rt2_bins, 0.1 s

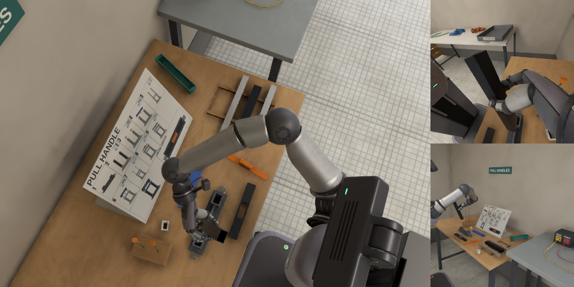R 349 44 250, -78 -11 -62, -1 98 -17, 26, tips 14 20 105, 18 59 107, 4 60 105, -9 34 55. Base. Camera 271 216 1349, 15 -34 -93, -90 -43 1

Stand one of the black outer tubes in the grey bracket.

0 128 128 128 128 128 128 219 128 128 128 128 128 128 128 128 128 128 128 128 133 134 131
